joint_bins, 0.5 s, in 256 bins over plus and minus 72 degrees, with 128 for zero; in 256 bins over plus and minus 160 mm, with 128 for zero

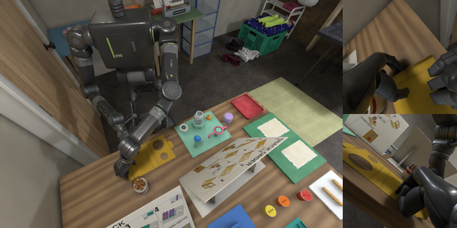R joints 8 17 -42 95 -14 -20 30, 464 2 9, 53 26 -81, 67 46 58, 0, tips 21 44 80, 17 49 125, 6 43 75, -10 40 67, -22 38 60. L joints 64 1 -74 44 71 -59 -25, 556 -30 28, -10 20 -98, -46 86 22, 46, tips 15 -16 124, 24 -77 126, 6 -78 125, -10 -40 66, -21 -39 60. Torso joints 360. Base. Camera 811 209 830, -58 0 -81, 6 100 -4

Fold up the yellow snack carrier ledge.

128 128 128 128 128 128 128 0 128 128 128 128 129 128 128 128 128 128 128 128 128 128 128 127 136 128 141 127 125 133 120 128 128 128 128 128 128 128 129 128 128 128 128 128 128 128 128 128 128 128
